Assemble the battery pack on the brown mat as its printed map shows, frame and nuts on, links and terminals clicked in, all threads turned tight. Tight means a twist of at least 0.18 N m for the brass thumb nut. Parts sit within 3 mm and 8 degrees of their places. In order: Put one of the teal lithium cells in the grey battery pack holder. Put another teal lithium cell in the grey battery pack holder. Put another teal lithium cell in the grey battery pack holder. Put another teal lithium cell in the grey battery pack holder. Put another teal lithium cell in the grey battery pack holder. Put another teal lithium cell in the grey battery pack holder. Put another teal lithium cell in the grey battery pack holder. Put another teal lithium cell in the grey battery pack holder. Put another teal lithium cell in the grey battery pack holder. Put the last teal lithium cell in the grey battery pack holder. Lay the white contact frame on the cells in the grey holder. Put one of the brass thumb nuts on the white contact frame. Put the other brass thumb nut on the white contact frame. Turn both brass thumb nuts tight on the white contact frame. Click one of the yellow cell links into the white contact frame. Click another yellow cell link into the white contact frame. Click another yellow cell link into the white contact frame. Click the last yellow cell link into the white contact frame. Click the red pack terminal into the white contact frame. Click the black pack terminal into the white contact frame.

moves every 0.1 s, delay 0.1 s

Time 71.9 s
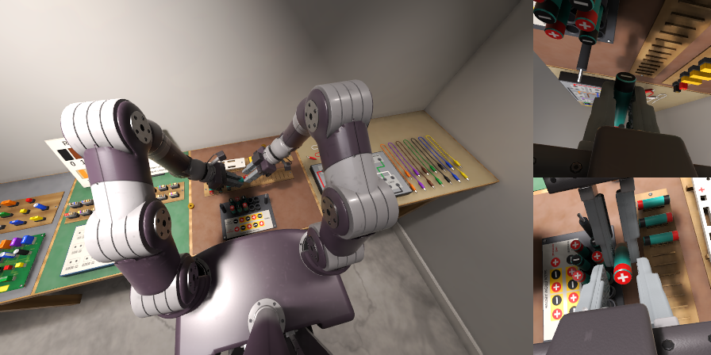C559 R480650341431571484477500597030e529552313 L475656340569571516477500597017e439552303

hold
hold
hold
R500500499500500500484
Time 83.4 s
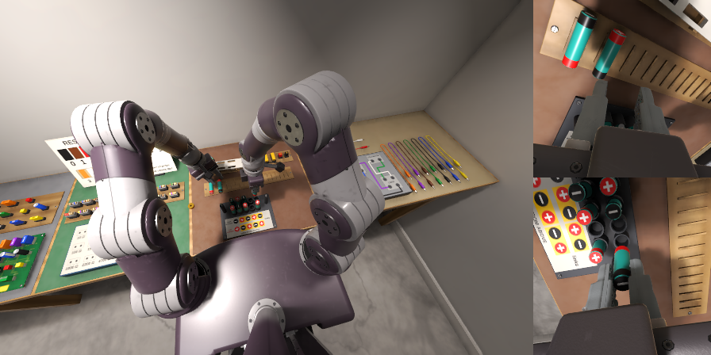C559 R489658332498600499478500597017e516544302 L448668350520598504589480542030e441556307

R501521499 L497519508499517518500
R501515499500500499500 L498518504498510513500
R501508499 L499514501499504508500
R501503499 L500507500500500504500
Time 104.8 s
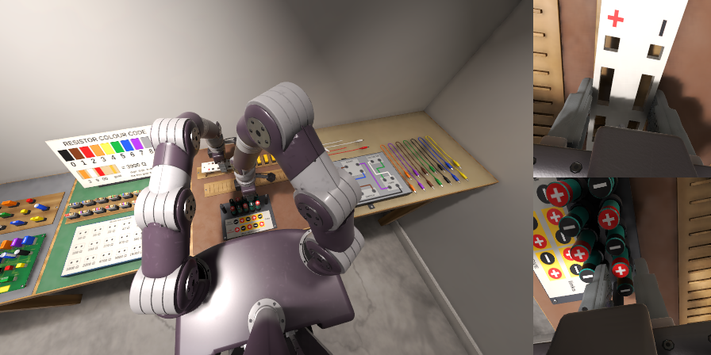C559 R485666332500600500481500598025e509548306 L451678376501600500483500598055e450575322

R536477521500521500500 L523467460
R546486527500527500500 L526467454499499500500
R552494531500532500500 L528471450499498500500
R554498533500533500500 L529476449
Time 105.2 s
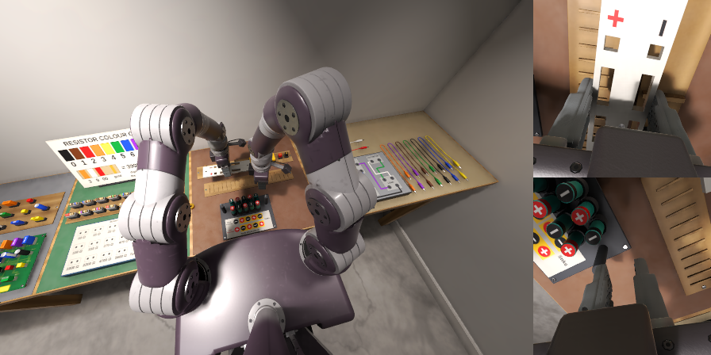C559 R502659342499600500518500598025e521544308 L460665358500600501481499598055e455558310

R552500534501531499500 L530484447499499500500
R547501535501527499500 L530493445498498500500
R532504539502524499500 L529499446
R511508545503522500500 L527503451499499500500
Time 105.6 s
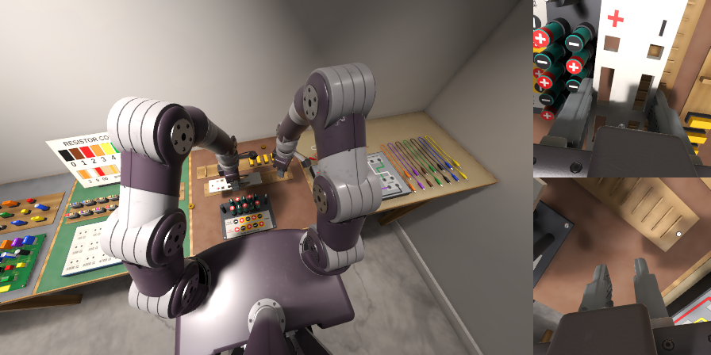C559 R520660357499600500554500584025e530547317 L472661337500600501479499598055e461548297

R492512551504522500500 L520505462499499500500
R479515554505523501500 L512505476
R472517555506524502500 L505504488
R470517556506525502500
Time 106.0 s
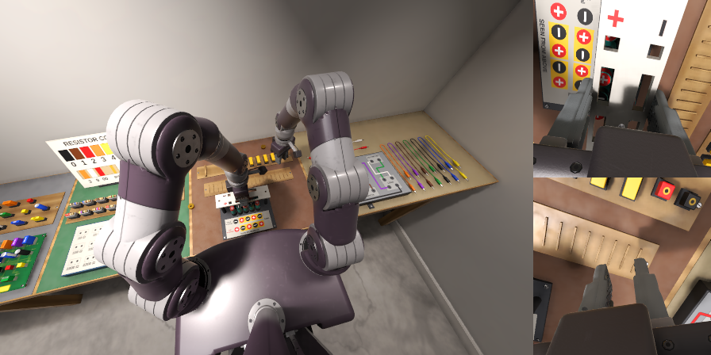C559 R514666379498600506578498562025e526558329 L478663326500600500478500597055e465546292

R470517555506525503500
R470517555506525504500
R472517551505522504500
R475517546504517503500
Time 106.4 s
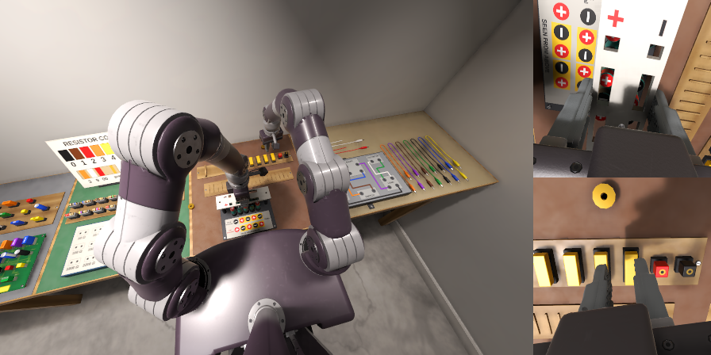C559 R503672401497599512595499532025e520575340 L478664325500600500478500597055e465546292

R481515536503510502500
R487512523503505502500
R492507511
R496503504
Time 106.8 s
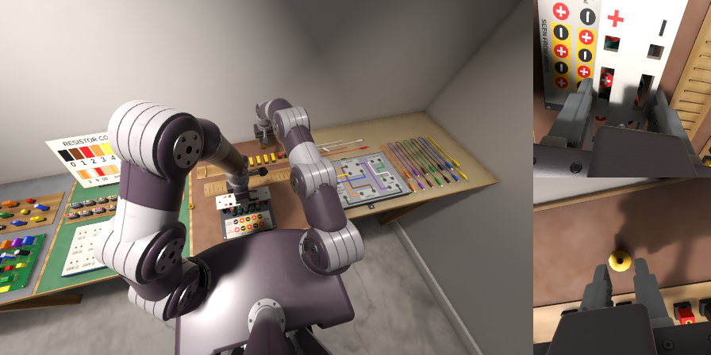C559 R497678412496599515597500522025e518588344 L479664325500600500478500597055e465546292

L500499498
hold
hold
R500500498500500500512 L500500499
R500501498500501500500 L500501499
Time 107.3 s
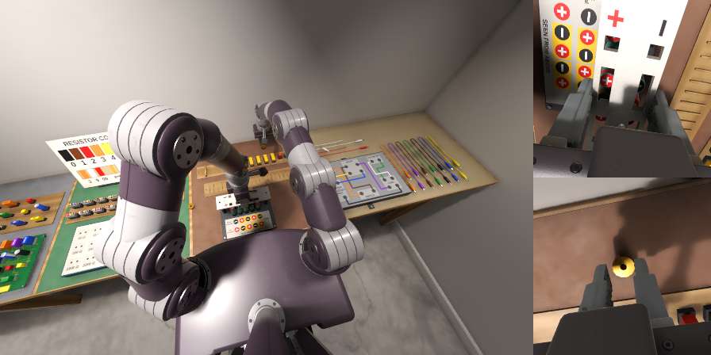C559 R497678413496599516597500522028e517589345 L479664325500600500478500597055e465547292

R500503498500503500500 L499503499
R500504498500503500500 L499504499
R500504498500503500500 L499504499
R500504498500503500500 L500504498
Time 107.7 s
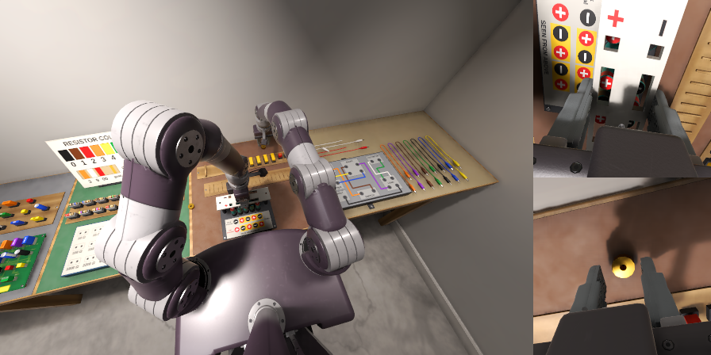C559 R497679412497599516598500519037e517590345 L478665325500600500478500597055e465548293

R500504498500503500500 L500504499
R500504498501503500500 L500504499
R500504498 L500504499
R500504498500501500500 L500504499
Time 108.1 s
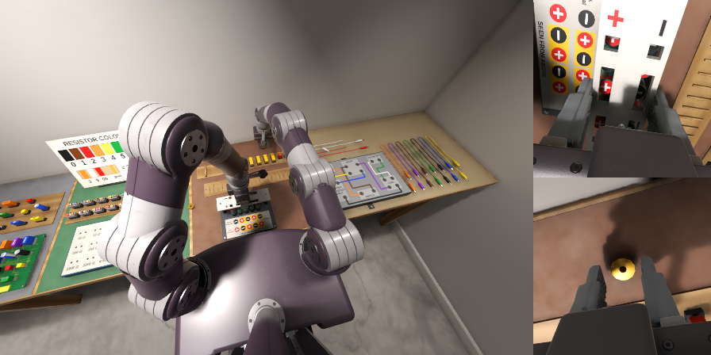C559 R497682412497599516599500515037e517591345 L478667325500600500478500597055e466549295

R500504498 L500504499
R500504499 L500504499
R500504499 L500504499
R500504499500501500500 L500504499
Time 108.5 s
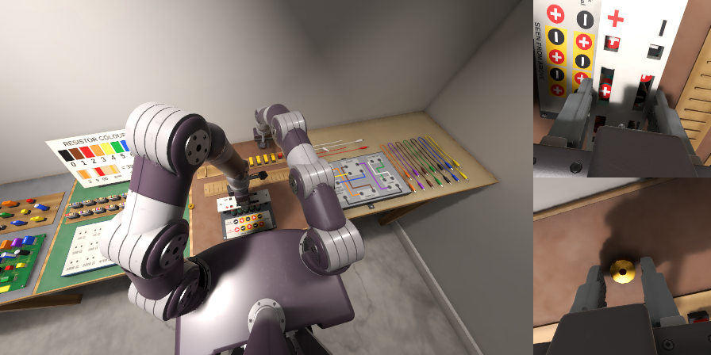C559 R497684412497599516599500514037e517592345 L478670325500600500478500597055e467550296

R500504499 L500503499
R500504499
hold
hold
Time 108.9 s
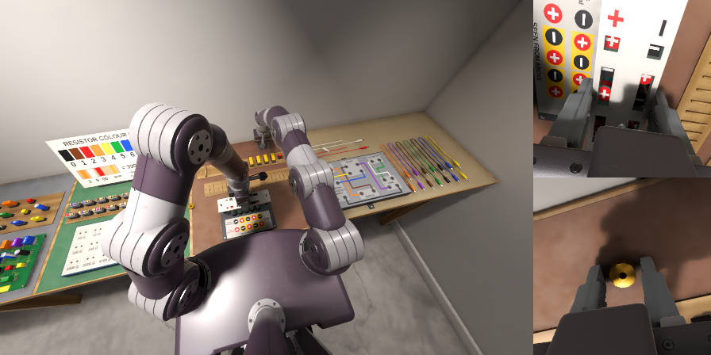C559 R497686412498599516599500513037e517594346 L479671325501600500478500597055e467551297

R500499499
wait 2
R500499499500500500481 L500500499500500500513
hold
L500499499
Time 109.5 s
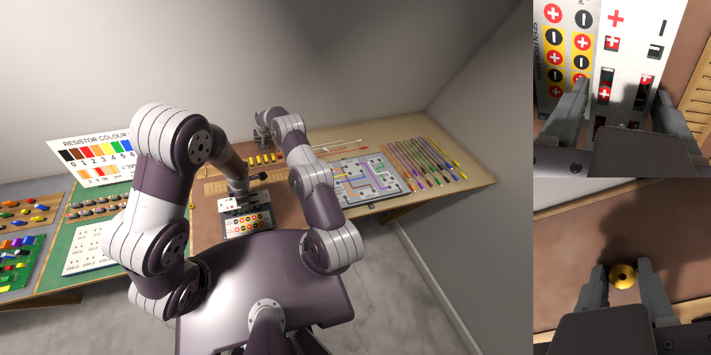C559 R497686412497599516599500513025e517594346 L479671325501600500478500597068e467551297

hold
R500497499 L500497499
R500494498500500500491 L499494499
R501486495 L497486499500502500500
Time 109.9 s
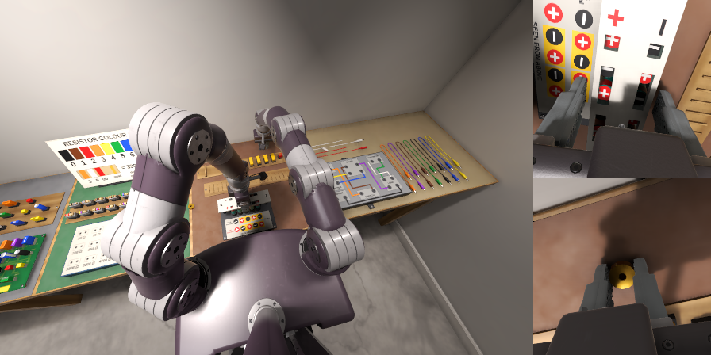C559 R497685412497599516599500513024e517593345 L478670325501600500478500597068e466550296

R502478490500499500500 L493479499500506500500
R504472480500496499500 L483477499500515500500
R505472470499491498500 L472480499500524500500
R504478466498481497500 L462487499500531500500
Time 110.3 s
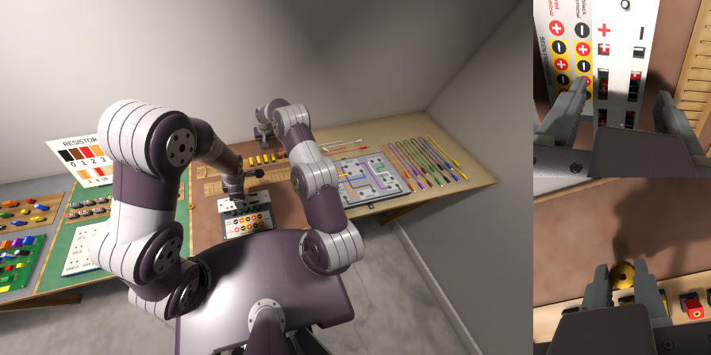C559 R498676405497599516598499520024e517580341 L472661325501600500497500600068e460545291

R502484465497471496500 L455494500500537500500
R501489467496465495500 L453499500500539500500
R501491468496463495500 L453500500501539501500
R501491468496461496500 L454502499501538501500
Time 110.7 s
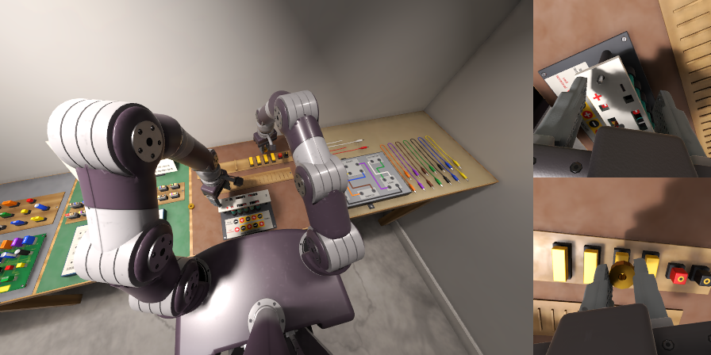C559 R499670391497599511579495561024e518569335 L453660326501600500549499587068e450543290

R501491467496460496500 L456504498500536501500
R501491468496460497500 L459510499500532501500
R501492468496460497500 L462517500500527501500
R501492468496461498500 L466522500500522501500
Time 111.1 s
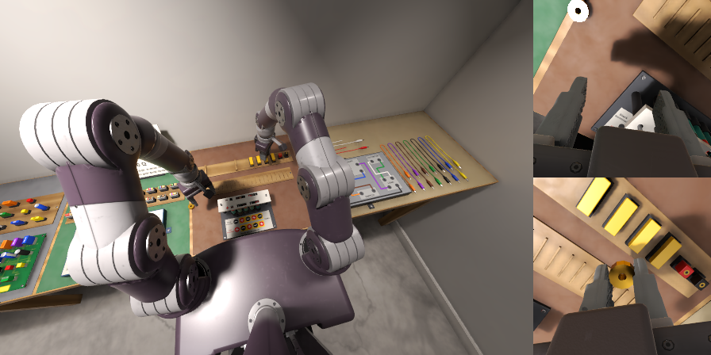C559 R499667379498600505534496594024e519562329 L436664326501600500583499556068e441546293

R501492468496461499500 L468525499500520501500
R501491467496460499500 L469526499501518501500
R501491468496460500500 L471525499501517501500
R501491468496461500500 L477520499500514501500
